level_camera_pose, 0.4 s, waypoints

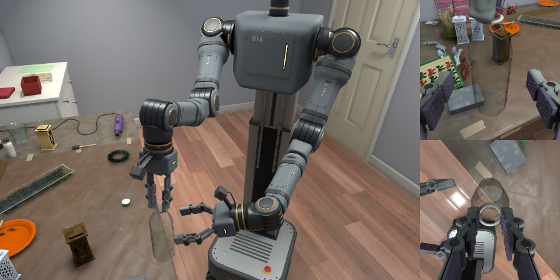R -125 509 541, -6 99 -13, -93 0 38, 25. L -73 584 536, -96 26 8, 8 0 100, 84. Camera 807, 0 52 86, 100 0 0
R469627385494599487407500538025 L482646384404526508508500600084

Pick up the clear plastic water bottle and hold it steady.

R468627385494599487407500538023 L469649385404526508508500600084
